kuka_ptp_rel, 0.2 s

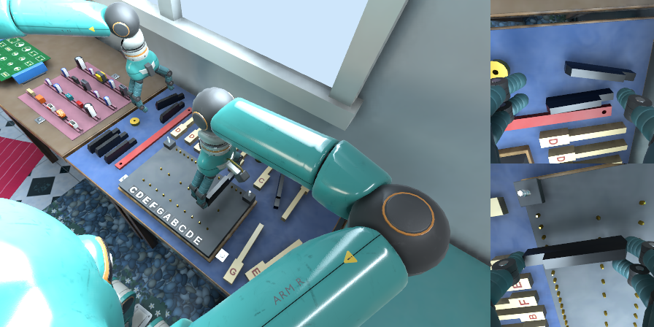R joints 124 55 -86 116 100 -81 -88, 430 -67 79, 1 -1 -100, -99 10 -1, 91, tips 0 -55 146, 12 58 146, -12 49 147. L joints 104 79 -73 100 -88 80 40, 559 281 64, 13 -3 -99, 98 -11 13, 91, tips 0 54 146, 12 -53 147, -12 -53 147. Torso joints 378. Base. Camera 188 -275 619, 50 29 -82, 59 -81 7

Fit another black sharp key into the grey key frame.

R: PTP_REL {A1 -0.64, A2 -0.53, A3 -0.33, A4 0.52, A5 -0.96, A6 0.55, A7 0.93}
R: GRIP(75.3)
R: SET_thumb({thumb_x 0.0, thumb_y 5.6, thumb_z -0.7})
R: SET_index({index_x 0.0, index_y -3.9, index_z 0.2})
R: SET_middle({middle_x 0.0, middle_y -3.6, middle_z 0.0})
L: PTP_REL {A1 -0.04, A2 0.06, A3 0.01, A4 0.00, A5 0.02, A6 -0.05, A7 -0.07}
L: GRIP(90.8)
